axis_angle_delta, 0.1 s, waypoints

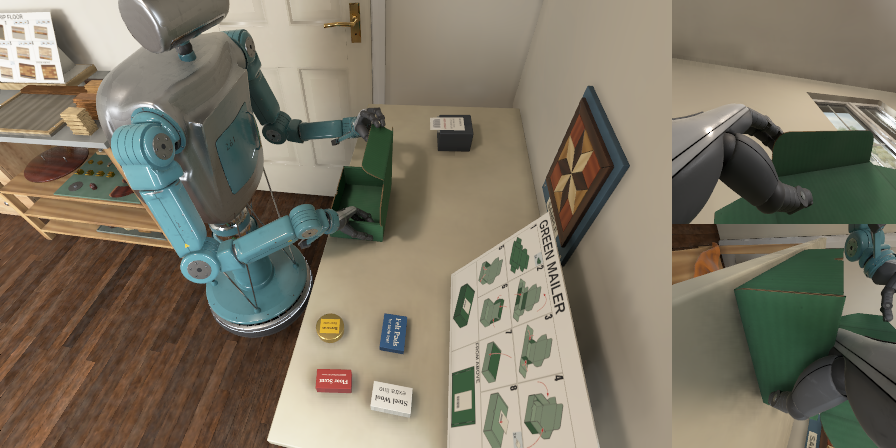R 535 -102 766, 75 -3 -67, 5 100 0, 5, tips 13 37 124, 21 56 124, 4 58 125. L 526 105 953, 57 -82 -7, -11 0 -99, 62, tips 15 -11 124, 21 -88 125, 4 -86 125. Base. Camera 665 -751 1561, -22 63 -74, 97 23 -10

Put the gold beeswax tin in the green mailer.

right position: 0.0 -0.1 -0.9; rotation: -0.53 -0.69 0.49 1.0; gripper: 0.0; thumb: 0.4 1.5 -0.6; index: -0.1 -0.8 -0.3; middle: 0.0 -0.3 -0.2
left position: -3.9 4.7 0.9; rotation: -0.02 1.00 -0.01 15.7; gripper: 6.1; thumb: 0.1 0.1 0.0; index: 0.0 0.2 0.0; middle: 0.0 0.1 0.0
base: 0.0 0.0 0.0
